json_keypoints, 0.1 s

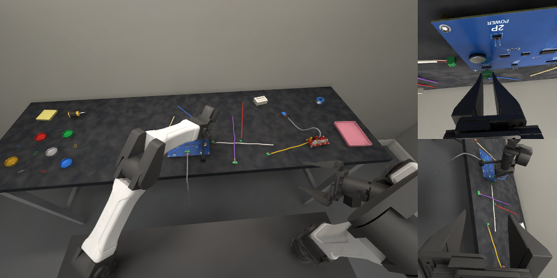R 234 -316 1015, 62 62 -48, 73 -23 65, 75. L 568 -22 831, 72 2 -69, -1 100 1, 17. Head -5 52. Camera 28 -6 1499, 61 -5 -79, -9 -100 0
{"right": {"points": [160.0, -390.6, 1072.3, 200.0, -305.2, 984.1, 269.0, -326.8, 1045.8]}, "left": {"points": [481.5, -23.7, 914.3, 567.8, -3.3, 831.4, 568.2, -40.5, 830.9]}, "head": [-0.086, 0.912]}

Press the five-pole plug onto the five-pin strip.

{"right": {"points": [160.2, -390.6, 1072.3, 200.2, -305.2, 984.1, 269.2, -326.8, 1045.8]}, "left": {"points": [482.0, -23.1, 912.8, 568.0, -8.2, 829.4, 568.2, -35.4, 829.2]}}
